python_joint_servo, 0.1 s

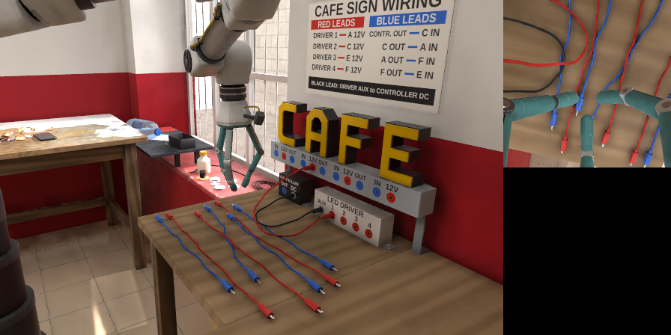R joints 105 29 -119 115 90 -66 -78, 524 -64 113, 3 0 -100, -94 34 -3, 24, tips 0 -18 200, 16 9 200, -16 9 199. Torso joints 390. Base. Camera 54 -809 433, 54 78 -30, 82 -57 0
arm.servo_j([1.838, 0.514, -2.071, 2.007, 1.578, -1.144, -1.353])
arm.gripper.move(0.024)
arm.move_thumb(0.000, -0.018, 0.200)
arm.move_index(0.016, 0.009, 0.200)
arm.move_middle(-0.016, 0.009, 0.199)
torso.move(0.390)
base.move(0.000, 0.000, 0.000)

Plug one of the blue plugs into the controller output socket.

arm.servo_j([1.757, 0.392, -2.049, 1.868, 1.598, -1.128, -1.660])
arm.move_index(0.017, 0.010, 0.199)
arm.move_middle(-0.016, 0.009, 0.200)
torso.move(0.392)
